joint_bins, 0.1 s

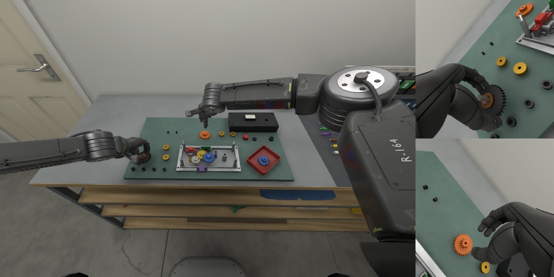R joints 99 15 -112 85 65 -53 70, 601 16 118, -1 0 -100, 97 24 -1, 26, tips 12 20 105, 20 58 105, 5 59 106, -8 34 55, -18 33 50. L joints 99 68 -123 123 42 -46 67, 477 248 61, 0 0 -100, -98 18 0, 51, tips 12 -8 105, 20 -71 105, 6 -72 105, -9 -36 47, -18 -35 43. Torso joints 740. Base. Head 0 49. Camera 133 2 557, 66 0 -75, 0 -100 0

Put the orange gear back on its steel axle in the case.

122 126 127 122 124 132 128 81 128 128 128 128 128 128 128 128 128 128 128 128 128 128 128 128 128 128 128 128 128 128 113 128 128 128 128 128 128 128 128 128 128 128 128 128 128 128 128 128 128 128 128 128
